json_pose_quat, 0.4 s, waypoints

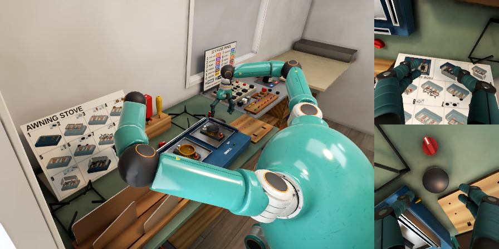R 506 -386 77, 0 1 -100, -56 -83 -1, 88, tips 0 -53 145, 12 52 146, -12 52 147. L 621 204 151, 30 -3 -95, 4 100 -2, 63, tips 0 41 146, 12 -39 147, -12 -39 147. Base. Camera 47 699 752, 44 -71 -55, -83 -56 5
{"right": {"position": [0.506, -0.386, 0.077], "rotation": [0.003, -0.955, 0.296, 0.000], "gripper": 0.088, "thumb": [0.000, -0.053, 0.145], "index": [0.012, 0.052, 0.146], "middle": [-0.012, 0.052, 0.147]}, "left": {"position": [0.621, 0.204, 0.151], "rotation": [0.151, 0.018, 0.988, -0.013], "gripper": 0.063, "thumb": [0.000, 0.041, 0.146], "index": [0.012, -0.039, 0.147], "middle": [-0.012, -0.039, 0.147]}, "base": [0.000, 0.000, 0.000]}

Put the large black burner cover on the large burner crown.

{"right": {"position": [0.506, -0.394, 0.071], "rotation": [0.000, -0.962, 0.274, -0.003]}, "left": {"gripper": 0.064, "index": [0.012, -0.040, 0.147], "middle": [-0.012, -0.040, 0.147]}}
